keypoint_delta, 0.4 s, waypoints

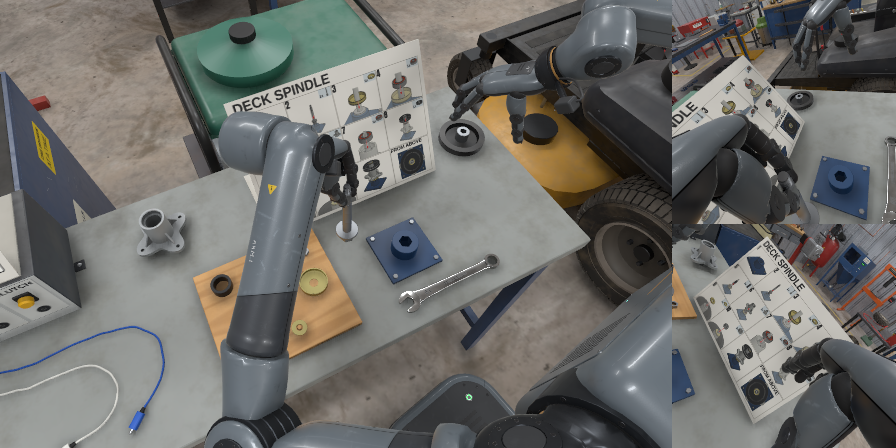R 267 575 566, 0 100 1, -83 -1 55, 96, tips 17 -13 122, 29 106 123, 6 107 125, -18 107 121. L 7 573 413, 29 94 -18, -36 -7 -93, 1, tips 16 -33 123, 24 -56 125, 6 -45 64, -14 -43 56. Base. Camera 822, -1 85 52, 100 1 0

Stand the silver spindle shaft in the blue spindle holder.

R500500500500500499500500499 L600540532479501486484500473t507477492i498522489m500500500r500500500
